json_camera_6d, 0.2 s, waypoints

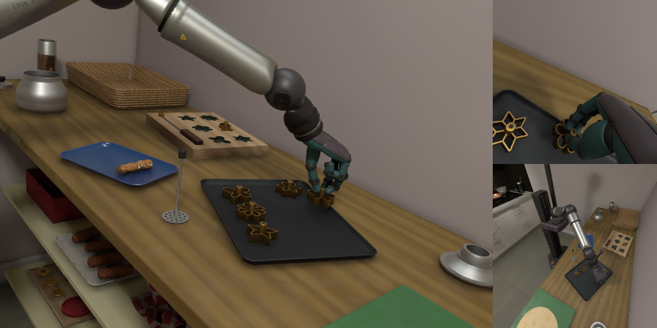R 157 47 964, -8 93 37, 95 -3 30, 5, tips 15 37 124, 24 55 125, 6 58 125, -9 40 60, -21 40 55. Base. Camera 412, 15 -93 -34
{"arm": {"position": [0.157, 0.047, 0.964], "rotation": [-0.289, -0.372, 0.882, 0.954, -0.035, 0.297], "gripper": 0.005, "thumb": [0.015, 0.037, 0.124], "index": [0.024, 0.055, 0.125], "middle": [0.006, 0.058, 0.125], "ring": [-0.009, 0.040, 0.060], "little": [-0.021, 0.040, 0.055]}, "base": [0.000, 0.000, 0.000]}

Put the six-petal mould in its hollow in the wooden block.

{"arm": {"position": [0.138, -0.005, 0.984], "rotation": [-0.305, -0.373, 0.876, 0.949, -0.040, 0.313], "gripper": 0.000, "thumb": [0.016, 0.047, 0.122], "index": [0.023, 0.050, 0.124], "middle": [0.005, 0.053, 0.123], "ring": [-0.009, 0.040, 0.058], "little": [-0.021, 0.040, 0.053]}, "base": [0.000, 0.000, 0.000]}
